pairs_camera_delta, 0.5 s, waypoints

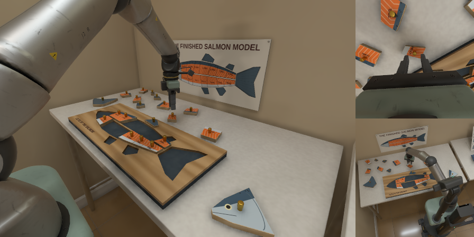R -25 -59 805, 2 91 42, 24 40 -88, 32. Base. Camera 1172, -2 -91 -42

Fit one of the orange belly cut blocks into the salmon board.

position x=+1 y=+36 z=+17
